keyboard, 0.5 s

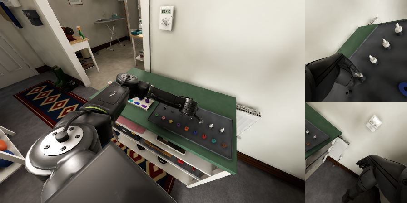R 535 276 -87, 0 100 0, 61 0 79, 81, tips 13 -10 103, 18 89 104, 3 90 105, -11 90 102, -24 88 86. L 240 524 375, 3 100 3, -66 5 -75, 4, tips 13 -27 104, 13 -50 105, 6 -37 59, -8 -34 53, -17 -33 48. Base. Head 38 46. Camera 558, 0 72 70, 100 0 0

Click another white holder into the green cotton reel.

L> a5 r42 w3 q2 x4 thumb 0 -2 0 middle 0 0 -2 ring 0 0 -3 little 0 0 -2
